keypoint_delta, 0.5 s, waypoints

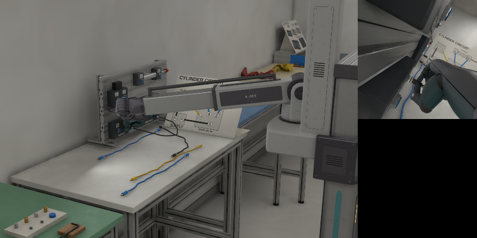R -229 736 2435, -11 94 33, 44 -26 86, 0, tips 18 38 103, 19 58 104, 7 33 70, -8 29 63, -17 31 56. Base. Camera 809, 0 27 96, 100 0 0

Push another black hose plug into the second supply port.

R493500503499502495503499503t504520486i505479482m500500500r500500499l501500501 B500500500
